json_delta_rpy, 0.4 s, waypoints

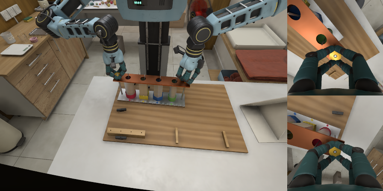R 334 -125 162, 0 0 -100, 34 -94 0, 0, tips 19 -6 129, 19 4 129, -19 6 130, -19 -5 129. L 332 192 162, 0 0 -100, -74 67 0, 0, tips 20 5 128, 19 -7 130, -19 -3 128, -19 5 129. Base. Camera 816 97 608, -63 -14 -76, -16 99 -4

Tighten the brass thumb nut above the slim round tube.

{"right": {"position": {"x": 0.0, "y": 0.1, "z": 0.9}, "rotation": {"roll": 0.0, "pitch": 0.0, "yaw": -16.2}, "thumb": {"thumb_x": -1.0, "thumb_y": 0.0, "thumb_z": 0.5}, "index": {"index_x": 0.0, "index_y": -0.1, "index_z": 0.2}, "middle": {"middle_x": 0.0, "middle_y": -2.5, "middle_z": -0.5}, "ring": {"ring_x": 0.0, "ring_y": 0.0, "ring_z": 0.2}}, "left": {"position": {"x": -1.0, "y": -0.2, "z": 1.5}, "rotation": {"roll": 0.4, "pitch": 0.1, "yaw": -16.3}, "thumb": {"thumb_x": -1.6, "thumb_y": -3.0, "thumb_z": 0.0}, "index": {"index_x": 0.0, "index_y": 10.7, "index_z": -4.2}, "middle": {"middle_x": 0.0, "middle_y": 5.3, "middle_z": -1.4}, "ring": {"ring_x": 0.0, "ring_y": -8.9, "ring_z": -3.2}}, "base": {"forward": -0.2, "left": 0.1, "turn_left": 0.0}}
